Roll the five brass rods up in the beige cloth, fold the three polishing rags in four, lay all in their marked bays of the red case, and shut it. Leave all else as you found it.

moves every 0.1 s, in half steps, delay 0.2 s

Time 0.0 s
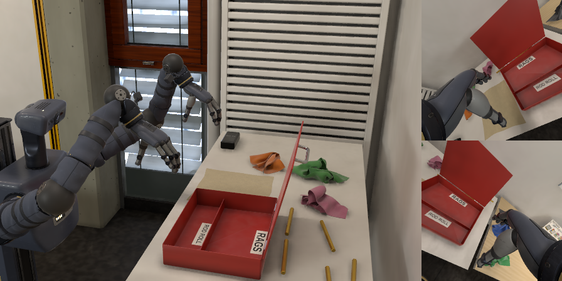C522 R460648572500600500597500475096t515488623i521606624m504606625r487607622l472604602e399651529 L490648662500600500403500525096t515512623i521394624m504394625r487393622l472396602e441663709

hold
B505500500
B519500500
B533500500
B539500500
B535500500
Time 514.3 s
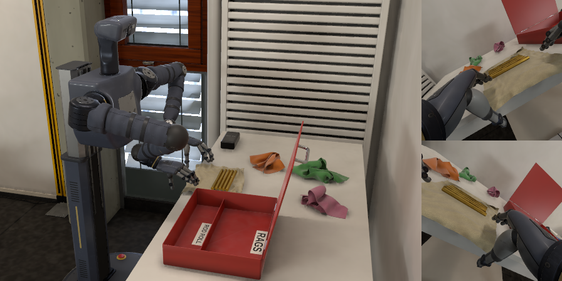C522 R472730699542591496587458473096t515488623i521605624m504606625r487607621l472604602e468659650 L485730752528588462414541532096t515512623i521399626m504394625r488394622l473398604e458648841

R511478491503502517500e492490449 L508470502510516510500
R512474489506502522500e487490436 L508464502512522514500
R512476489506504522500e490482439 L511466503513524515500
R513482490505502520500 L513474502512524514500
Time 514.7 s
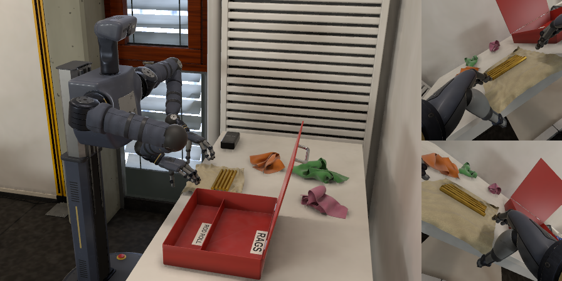C522 R473727698533594497590468472096t515488623i521605624m504606625r487607621l472604602e467657643 L486725752518592465415533542096t515512623i521399626m504394625r488393622l473398604e453643843

R512488493503498517500 L514484504511526507500
R510490494501492511500 L517490506509528504500
R509492495501490506500 L520492507506528503500
R508492493500492504500e492490474 L520494507506526503500
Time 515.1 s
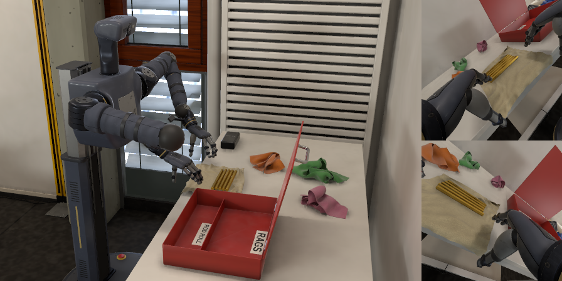C522 R476723696519598500594482471096t515488623i521605624m504606625r487607621l472604602e465652633 L489721753505596472423522561096t515512623i521399626m504394625r488393622l473398604e446637845

R506494494500494504500e491500475 L517496506507520500500
R505496497500494504500 L516496504504516500500
R503498498 L514496504503514501500
R505498497501496502500 L513496506503512501500
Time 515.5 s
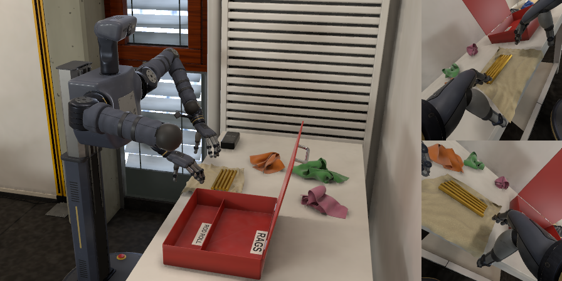C522 R477722695515599501596485477096t515488623i521605624m504606625r487607621l472604602e463650628 L492719755498597476435517574096t515512623i521399626m504394625r488393622l473398604e450632844

R505498497501496502500 L514496504503512501500
R503496498500496504500 L516496504504512500500
R503498498500494504500 L515498503504514500500
R505498497501494502500 L517498502503514501500e563436445
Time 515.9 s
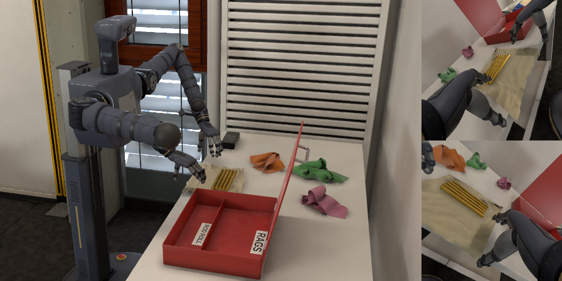C522 R478722695513599502597487480096t515488623i521605624m504606625r487607621l472604602e463648626 L495719756495598478443515580096t515512623i521399626m504394625r488393622l473398604e457625840

R504498495501496502500 L514500501503514501500e564438438
R504496495500494504500 L519498501504518500500
R507496496501492506500 L527498503507526500500
R509498495500490507500 L529498502508530502500
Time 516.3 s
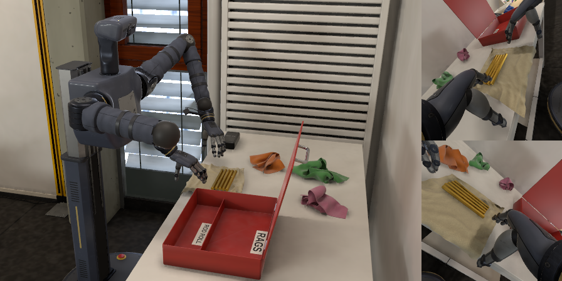C522 R479721694511599502598490484096t515488623i521605624m504606625r487607621l472604602e462646623 L499719757493598482452513587096t515512623i521399626m504394625r488393622l473398604e469612829

R509500492500490507500 L528500500506530503500
R509500492501490506500 L526500501507530500500e539484432
R509500495500488504500 L525502504506530499500e527496455
R509502495498488504500 L525506504505530497500e524504466
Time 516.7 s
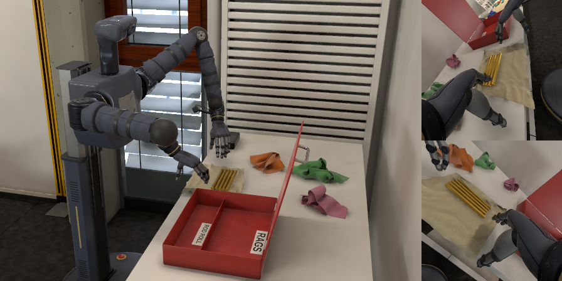C522 R481721693505600503599495491096t515488623i521605624m504606625r487607621l472604602e460643620 L505718757489599489473507596096t515512623i521399626m504394625r488393622l473398604e484600807

R508506493499488505500 L524510502508530498500e523510471
R508510491499488505500 L527512499508530498500e523516475
R508510491498488504500 L527516499505530497500e522520478
R508512493498488504500 L525518499505530497500e522522478
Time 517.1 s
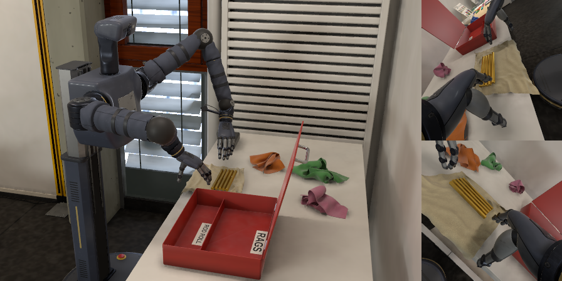C522 R482722692501600503600499500096t515488623i521605624m504606625r487607621l472604602e458640617 L511720758489599498496502600096t515512623i521399626m504394625r488393622l473398604e490601799

R508514493499488505500 L525520499505528497500e522524478
R507512492499490505500 L522518499505524497500e517522486
R505510493499492503500 L518514499505520497500e513518490
R501506497 L511508499503512498500
